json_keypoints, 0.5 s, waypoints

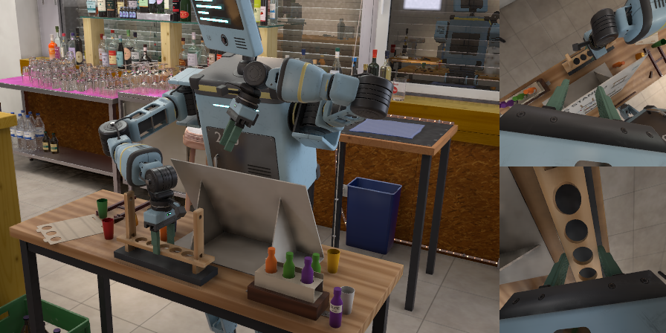R 469 -36 64, 0 1 -100, 100 -2 0, 54. L 367 117 374, 30 -30 -90, -70 -71 0, 50. Base. Camera 1634 921 791, -83 -47 -31, -50 86 1
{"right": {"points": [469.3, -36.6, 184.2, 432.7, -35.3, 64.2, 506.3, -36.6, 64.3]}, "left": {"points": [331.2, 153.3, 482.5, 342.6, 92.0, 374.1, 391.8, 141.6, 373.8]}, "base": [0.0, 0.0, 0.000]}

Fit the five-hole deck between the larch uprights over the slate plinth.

{"right": {"points": [468.8, -36.2, 181.2, 437.2, -35.0, 61.1, 500.9, -36.1, 61.3]}, "left": {"points": [331.1, 153.2, 482.5, 342.5, 92.0, 374.1, 391.7, 141.5, 373.8]}, "base": [-0.1, 0.0, 0.000]}
